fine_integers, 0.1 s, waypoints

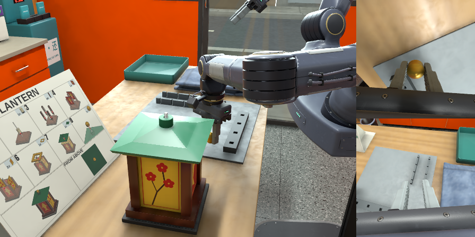R 351 -279 347, 71 2 -71, 3 -100 0, 24. L 438 89 65, 1 0 -100, 71 -71 1, 29. Base. Camera 480 995 582, 5 -89 -45, -100 -6 -1
35107,-27919,34741,-28902,-479,-11939,2364,43768,8947,6530,28972,12005,50,2890,0,0,0

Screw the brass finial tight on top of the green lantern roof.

35112,-27876,34755,-28898,-477,-11937,2364,44395,10222,11003,29136,11853,39,1849,-3,9,4
